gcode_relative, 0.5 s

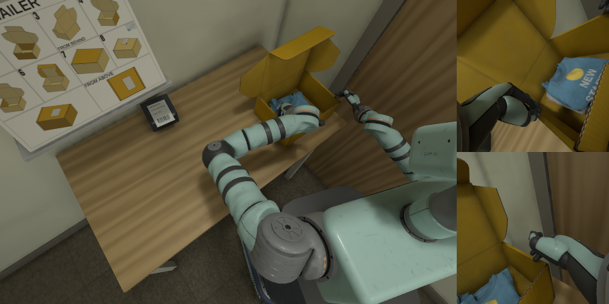R 505 -244 138, 64 56 -53, 66 -75 0, 0, tips 40 72 62, 17 71 104, 3 66 106. L 479 -9 131, 8 2 -100, -100 4 -7, 0, tips 12 -41 102, 18 -44 105, 3 -40 105. Base. Camera 66 353 897, 40 -14 -91, -28 -96 3

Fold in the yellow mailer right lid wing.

T1 G91 G1 X1.2 Y-3.1 Z-1.5
T2 G91 G1 X0.0 Y0.0 Z0.0 A0.0 B0.0 C0.0 S0.1
